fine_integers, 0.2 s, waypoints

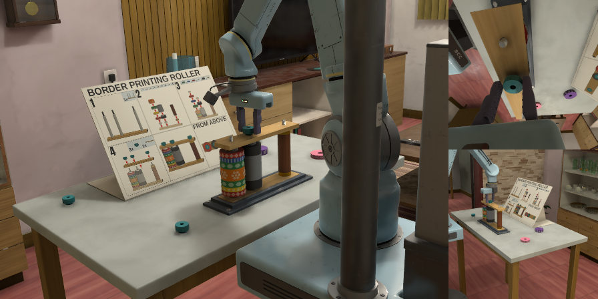R 416 -54 176, 0 0 -100, 100 9 0, 35. Base. Camera -436 779 489, 71 -64 -30, -68 -73 -5
41623,-5387,17576,-21169,-23198,-35,3548,0,0,0

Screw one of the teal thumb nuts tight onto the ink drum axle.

41345,-4659,17567,-15193,-27484,-38,3547,3,15,0
